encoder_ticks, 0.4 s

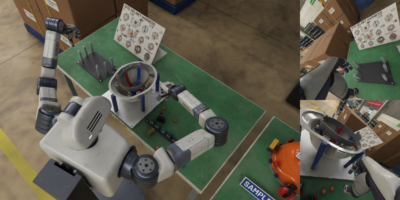R joints 84 33 -105 88 78 -28 11, 614 -44 909, 7 9 -99, 63 77 11, 19, tips 15 24 124, 15 71 126, 6 44 74, -10 40 66, -21 39 59. L joints 47 46 4 80 35 -95 2, 599 550 1095, 0 0 -100, -96 -26 0, 55, tips 15 -12 125, 24 -82 126, 6 -82 125, -10 -40 66, -22 -39 59. Torso joints 728. Base. Camera -177 -377 2113, 50 27 -83, 47 -88 0
3008,2422,849,3051,2932,1725,2176,19,15,24,124,15,71,126,6,44,74,-10,40,66,-21,39,59,2588,2573,2088,2963,2448,962,2068,55,15,-12,125,24,-82,126,6,-82,125,-10,-40,66,-22,-39,59,728,0,0,2048

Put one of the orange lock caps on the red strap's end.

2890,2366,871,2995,2629,1652,2524,2,15,31,123,16,62,123,6,44,72,-10,40,65,-21,39,58,2588,2573,2088,2962,2449,963,2068,55,15,-11,125,24,-82,126,6,-82,125,-10,-40,66,-22,-39,59,728,0,0,2048
